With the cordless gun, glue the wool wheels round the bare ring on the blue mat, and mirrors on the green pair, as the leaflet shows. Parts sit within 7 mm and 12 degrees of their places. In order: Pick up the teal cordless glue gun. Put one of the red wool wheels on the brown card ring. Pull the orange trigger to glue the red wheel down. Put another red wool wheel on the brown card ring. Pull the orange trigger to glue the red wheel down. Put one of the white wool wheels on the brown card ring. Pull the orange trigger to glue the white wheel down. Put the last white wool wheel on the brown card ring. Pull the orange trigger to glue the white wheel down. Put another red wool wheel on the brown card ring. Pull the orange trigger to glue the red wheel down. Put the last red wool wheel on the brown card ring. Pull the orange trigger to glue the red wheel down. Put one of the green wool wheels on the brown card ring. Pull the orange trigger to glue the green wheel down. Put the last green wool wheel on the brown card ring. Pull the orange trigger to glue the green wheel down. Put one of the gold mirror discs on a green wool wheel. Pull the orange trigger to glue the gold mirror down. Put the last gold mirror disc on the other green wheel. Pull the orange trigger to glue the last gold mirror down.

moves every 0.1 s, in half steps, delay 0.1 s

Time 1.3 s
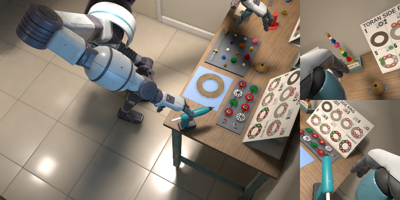C562 R503813399500600500597500476119t521486652i530630654m506630655e397678415 L605799510500600500403500525119t522514652i530370654m506370654e570782626

hold
B498498496
B491494486
B481489471
B472484456
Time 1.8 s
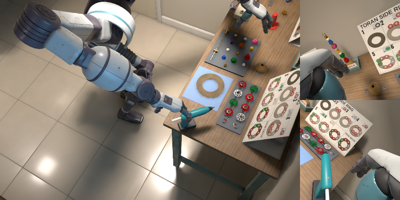C562 R495813395499600500596501472119t521486652i530630654m506630655e389678415 L602800502499600499404500528119t522514652i530370654m506370654e569782619

B463480443
B457477433
B452474427
B451473423
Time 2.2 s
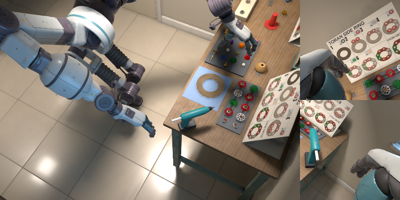C562 R447813380500600500589500455119t521486652i530630654m506630655e348678419 L571799466500600500411500545119t522514652i530370654m506370654e562782587

B450474423
B452475425
B456476431
B462479440
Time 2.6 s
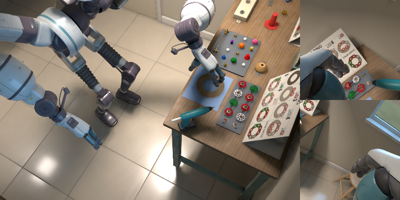C562 R390813374501600500578499437119t521486652i530630654m506630655e301678433 L529799432500600500423500563119t522514652i530370654m506370654e546782552

B469483452
B478488465
B488493480
hold
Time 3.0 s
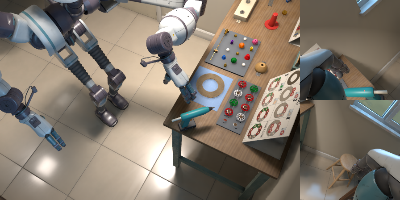C562 R360813376501600500570499429119t521486652i530630654m506630655e278679445 L505798419501600500430501571119t522514652i530370654m506370654e535782536

hold
hold
hold
hold
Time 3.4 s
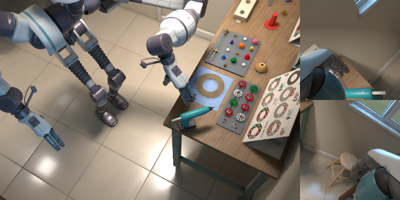C562 R362813376500600500570500429119t521486652i530630654m506630655e279678444 L507799418500600500430500571119t522514652i530370654m506370654e536782536

hold
hold
hold
hold
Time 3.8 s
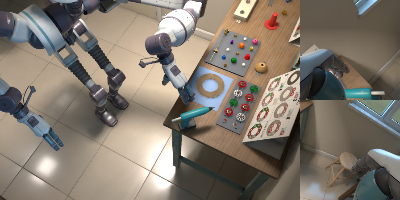C562 R361813376500600500570500429119t521486652i530630654m506630655e279678444 L506799418500600500430500571119t522514652i530370654m506370654e535782536

hold
hold
Li499500500m500506500
Li496500500m500535495
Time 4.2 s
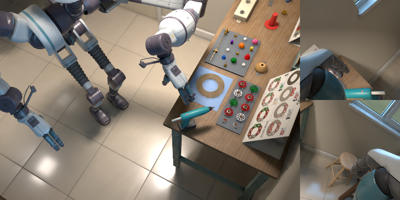C562 R361813376500600500570500429119t521486652i530630654m506630655e279678444 L506799418500600500430500571119t522514652i530370654m506371654e535782536

Li494500499m501564471
Li493500499m502563449
Lm503537447
Lm502513467
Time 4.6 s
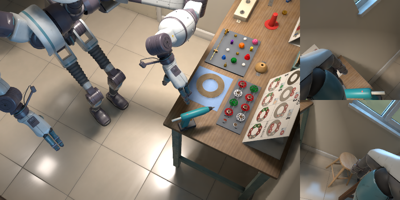C562 R361813376500600500570500429119t521486652i530630654m506630655e279678444 L506799418500600500430500571087t522514652i522371653m508443606e535782536

hold
hold
hold
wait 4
R500502500
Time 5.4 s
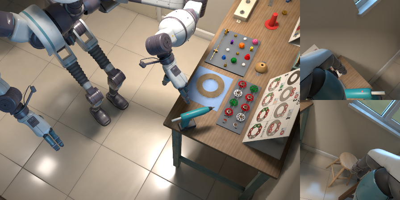C562 R361813376500600500570500429119t521486652i530630654m506630655e279678444 L506799418500600500430500571085t522514652i522370653m509446593e535782536

R500504498500498500500
R500506498
R500508498498496500500
R502508498498496498500
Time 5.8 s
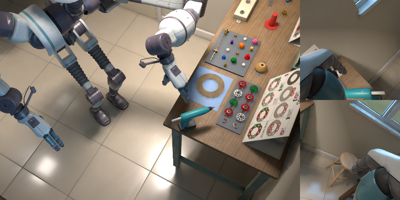C562 R361814376500600500571500430119t521486652i530630654m506630655e279679444 L506799418500600500430500571085t522514652i522370653m509446593e535782536

R500510498498496498500
R500510498498496500500
R502514498498494500500
R506514497498494498500e465540487
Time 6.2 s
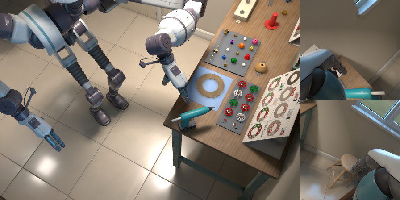C562 R361816376501600498573498432119t521486652i530630654m506630655e274683442 L506799418500600500430500571085t522514652i522370653m509446593e535782536

R506516497496494498500e457548484
R506518497496494498500e461548482
R508518497496492498500e466546481
R512520497496490498500
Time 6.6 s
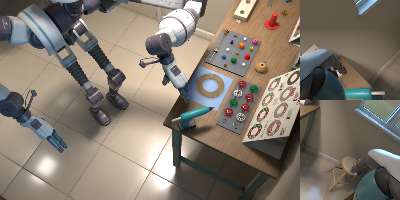C562 R363819375503600496576496436119t521486652i530630654m506630655e267691439 L506799418500600500430500571085t522514652i522370653m509446593e535782536

R514520495494490499500
R518524496494490499500e466562475
R520524496494490497500e464568475
R522524496494488495500e468568473
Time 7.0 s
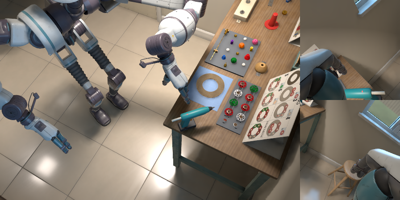C562 R366824374504600493581493442119t521486652i530630654m506630655e261702434 L506799418500600500430500571085t522514652i522370653m509446593e535782536

R526524496492488497500e472570471
R532526497492488497500e475574468
R537526495490486497500e479578466
R541524496490486497500e483578464
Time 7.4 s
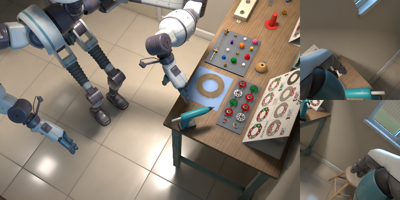C562 R373830373508599488586487451119t521486652i530630654m506630655e254720426 L506799418500600500430500571085t522514652i522370653m509446593e535782536

R544524498490486497500e487582463
R550520499488486497500e491584461
R555520497486484497500e496586459
R558518499486484497500e504586458
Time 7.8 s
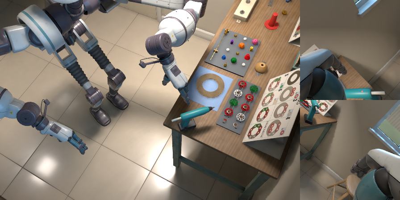C562 R384834372511598481590482461119t521486652i530630654m506630655e253737417 L506799418500600500430500571085t522514652i522370653m509446593e535782536

R564516500486484497500e512588455
R570514502484484497500e516586453
R574512505484482497500e524586452
R578508507482482496500e528582452
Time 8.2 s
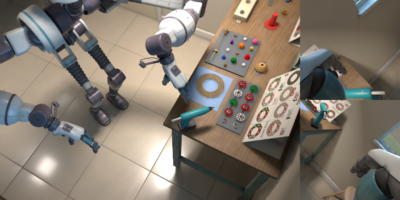C562 R398837373516595473594476475119t521486652i530630654m506630655e256755408 L506799418500600500430500571085t522514652i522370653m509446593e535782536

R579506509482482496500e537584451
R583504512480482496500
R585504514480480498500
R585506518480480500500
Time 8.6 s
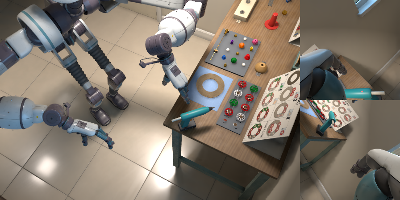C562 R415838375523590463596472491119t521486652i530630654m506630655e266772398 L506799418500600500430500571085t522514652i522370653m509446593e535782536

R587504520478480500500
R586504526478478502500e568562454
R586504530478478502500e574556457
R585502532478480504500e580554457
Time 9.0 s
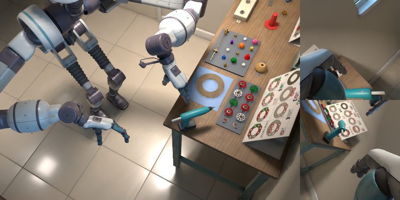C562 R431839379527585455596473507119t521486652i530630654m506630655e276783391 L506799418500600500430500571085t522514652i522370653m509446593e535782536

R583506536478482504500e582556461
R581504537478484504500e586550464
R579502537480486504500e587544468
R575500541482490504500e591540470
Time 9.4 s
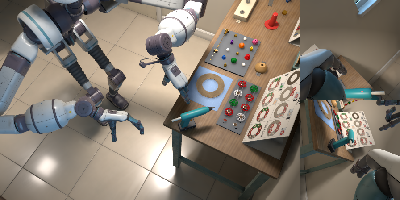C562 R450840387531577444595479525119t521486652i530630654m506630655e298796381 L506799418500600500430500571085t522514652i522370653m509446593e535782536

R572498543484492505500e593534472
R570498547484492505500e595528474
R568498550484494505500e600526479
R563498556484494505500e598522483
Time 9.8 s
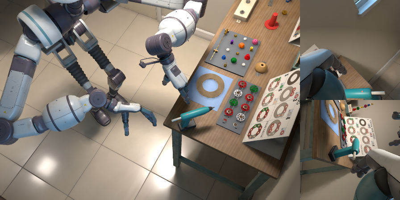C562 R465839396532571437594486532119t521486652i530630654m506630655e318802377 L506799418500600500430500571085t522514652i522370653m509446593e535782536

R559496560484494505500e598516485
R553494563484494505500e597512489
R548494567482494502500e595506491
R542494568482492502500e593500494
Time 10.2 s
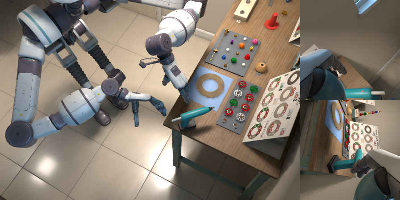C562 R476838409533563430593492537119t521486652i530630654m506630655e338805374 L506799418500600500430500571085t522514652i522370653m509446593e535782536

R538496572482492502500e591496496
R534494571482492502500e590494500
R528492569480492502500e588490502
R524492566480492502500e584490504
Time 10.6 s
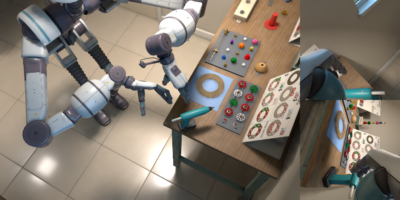C562 R482836422536555425591498542119t521486652i530630654m506630655e352804374 L506799418500600500430500571085t522514652i522370653m509446593e535782536

R520490564482492502500e580488505
R517490562484492501500e576486509
R513490557482492500500e571484510
R511490553482494498500e569484512
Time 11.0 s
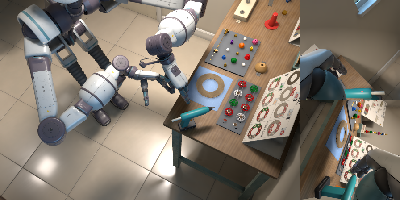C562 R486834435540545420588505547119t521486652i530630654m506630655e368802376 L506799418500600500430500571085t522514652i522370653m509446593e535782536

R509490551484494499500e563482512
R506492547486494499500e559482513
R504492543486494499500e553482513
R503492536486496499500e549484512
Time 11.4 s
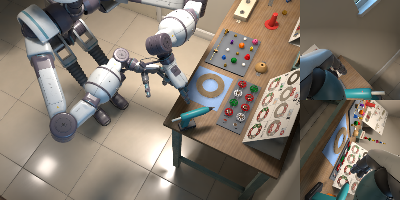C562 R488831446545534417586509551119t521486652i530630654m506630655e384798379 L506799418500600500430500571085t522514652i522370653m509446593e535782536

R503490534488496499500e545484512
R501492532490496499500e541486512
R501492528490496497500e535488511
R500494524492498497500e531488509
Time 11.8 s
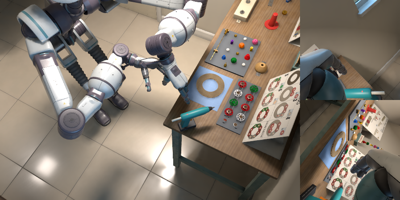C562 R488829452548526416584512552119t521486652i530630654m506630655e392795382 L506799418500600500430500571085t522514652i522370653m509446593e535782536

R500496520492498497500e527490509
R499496516494498499500e521490508
R499496512494498499500e516492505
R499496510e514494505
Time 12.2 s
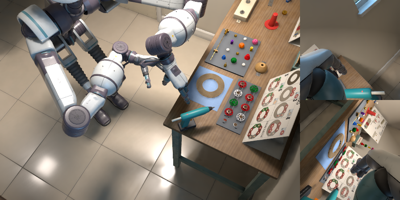C562 R488828455550522416584514553119t521486652i530630654m506630655e396793383 L506799418500600500430500571085t522514652i522370653m509446593e535782536

hold
hold
R500500500
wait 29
R522514478498504500500t500502501i500498501m500497500 L530512503500504500500t500498501i500510502
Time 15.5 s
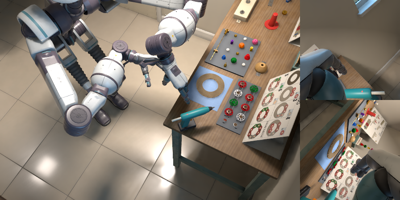C562 R488828456550521416584514553119t521486652i530630654m506630655e398792384 L506799418500600500430500571085t522514652i522370653m509446593e535782536

R544530456498510500500t500506501i500494501m500494500e498508500 L560524503500508500500t500494501i500513502
R562546435500514500500t500509501i500491501m500491500e500512504 L588536506498512500500t500491501i500515501
R571550430500516500500t500510501i500490500m500490500e504514504 L598540507498512500500t500489501i500512500
R571552424500516500500i500490500m500489500e505518509 L602542509498512500500t500489501i500511500
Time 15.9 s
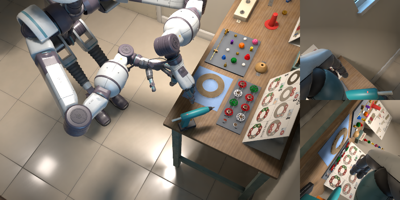C562 R495833449545520413587514548111t522492653i530623655m506624654e398794384 L516803419500600500434500575074t522509653i522384655m509446593e536785543

R569552426500516500500t500505500i500496500m500495500e509520511 L598540507498514500500i500510497
R559558425500516498500t500504500i500497500m500495500e507524511 L600540507498514498500t499496498i500509493
R547562430500514498500t500504500e505528511 L600540507496514498500t499494499i500506493
R531558443500512500500t500502500i500498500m500498500e501526508 L600542507496514500500t500491499i501503493
